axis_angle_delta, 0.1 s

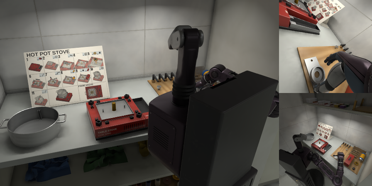R 303 -396 54, 0 0 -100, 98 18 0, 66, tips 13 0 104, 20 79 105, 5 78 105, -9 34 56, -19 34 49. Base. Camera -339 466 643, 69 -55 -47, -62 -79 1

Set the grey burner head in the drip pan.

position: 0.0 0.2 -1.7; rotation: 0.23 -0.90 0.38 0.1; thumb: 0.0 0.0 0.0; index: 0.0 0.0 0.0; middle: 0.0 0.0 0.0; ring: 0.0 0.0 0.0; little: 0.0 0.0 0.0
base: 0.0 0.0 0.0
